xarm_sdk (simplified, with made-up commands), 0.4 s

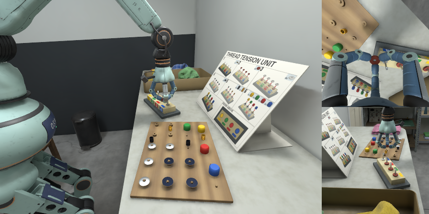R 510 -120 853, 0 0 -100, 32 95 0, 20, tips 0 -19 132, 15 8 132, -15 8 132. Camera 237 -686 1118, 37 83 -43, 90 -43 -5
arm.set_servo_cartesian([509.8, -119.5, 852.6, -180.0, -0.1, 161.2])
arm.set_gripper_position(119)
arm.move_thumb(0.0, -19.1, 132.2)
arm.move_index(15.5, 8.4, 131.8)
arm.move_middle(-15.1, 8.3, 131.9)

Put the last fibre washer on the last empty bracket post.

arm.set_servo_cartesian([549.1, -78.0, 853.0, -180.4, -0.1, 150.5])
arm.set_gripper_position(33)
arm.move_thumb(0.0, -16.7, 131.2)
arm.move_index(12.0, 6.4, 130.0)
arm.move_middle(-11.7, 6.1, 130.1)
